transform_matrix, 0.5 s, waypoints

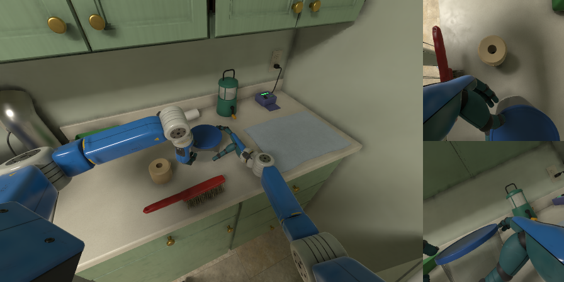R 676 100 59, 0 97 -25, 96 7 26, 96, tips 15 -31 113, 21 124 112, 4 125 113. L 587 168 99, 79 -22 -58, 55 -16 82, 28, tips 15 -25 124, 21 -68 125, 4 -68 125. Base. Camera 136 16 589, 71 13 -69, 18 -98 0
right matrix: -0.266 0.964 -0.002 0.676 0.245 0.070 0.967 0.100 0.932 0.257 -0.255 0.059; gripper: 0.096; thumb: 0.015 -0.031 0.113; index: 0.021 0.124 0.112; middle: 0.004 0.125 0.113
left matrix: 0.273 0.553 0.787 0.587 0.962 -0.157 -0.223 0.168 0.001 0.818 -0.575 0.099; gripper: 0.028; thumb: 0.015 -0.025 0.124; index: 0.021 -0.068 0.125; middle: 0.004 -0.068 0.125
base: 0.000 0.000 0.000

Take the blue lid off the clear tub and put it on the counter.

right matrix: -0.265 0.964 0.001 0.674 0.250 0.068 0.966 0.127 0.931 0.257 -0.259 0.037; thumb: 0.015 -0.031 0.112
left matrix: 0.272 0.553 0.788 0.600 0.962 -0.157 -0.222 0.164 0.001 0.819 -0.574 0.099; thumb: 0.015 -0.025 0.125
